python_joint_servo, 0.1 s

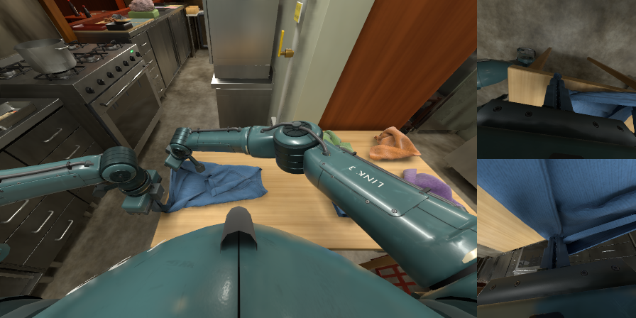R joints 77 -18 -105 52 70 -45 11, 511 239 829, 35 41 -84, -90 39 -18, 4. L joints 65 68 -88 130 70 -81 -26, 321 252 835, 0 0 -100, 100 0 0, 3. Torso joints 381. Base. Head 0 49. Camera 107 0 1306, 66 0 -75, 0 -100 0
right.servo_j([1.347, -0.316, -1.830, 0.904, 1.224, -0.778, 0.191])
right.gripper.move(0.004)
left.servo_j([1.139, 1.180, -1.528, 2.268, 1.214, -1.407, -0.461])
left.gripper.move(0.003)
torso.move(0.381)
base.move(0.000, 0.000, 0.000)
head.move(0.001, 0.851)

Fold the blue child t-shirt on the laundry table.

right.servo_j([1.344, -0.323, -1.822, 0.884, 1.241, -0.782, 0.168])
right.gripper.move(0.020)
left.servo_j([1.140, 1.178, -1.528, 2.268, 1.216, -1.409, -0.462])
left.gripper.move(0.001)
head.move(0.002, 0.851)
